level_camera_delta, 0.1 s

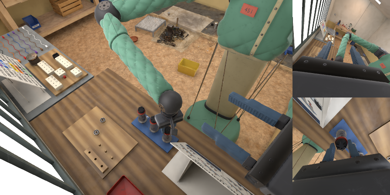R 63 744 387, 0 100 0, -94 0 -35, 41. L 113 251 153, -65 10 75, 71 -26 65, 60. Base. Camera 888, -4 79 61, 100 5 0

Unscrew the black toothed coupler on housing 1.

R501500500501523501500 L500500500 B500500500
